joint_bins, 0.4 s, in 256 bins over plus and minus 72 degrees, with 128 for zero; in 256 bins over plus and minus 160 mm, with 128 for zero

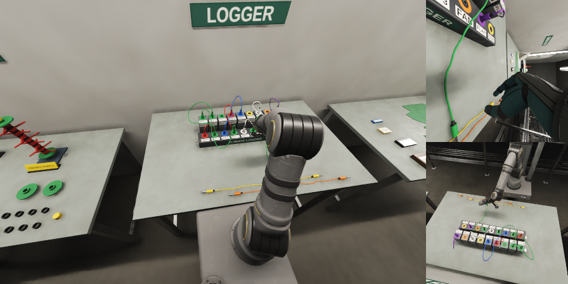R joints 19 23 0 112 -61 56 75, 381 -258 965, -49 -23 -84, 44 -90 -1, 14, tips 13 21 104, 13 58 105, 5 36 62. Torso joints 577. Base. Camera 15 146 1544, 63 -10 -77, -16 -99 0

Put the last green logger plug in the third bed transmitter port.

126 127 125 138 121 134 131 43 128 128 128 128 128 128 128 128 128 128 128 128 128
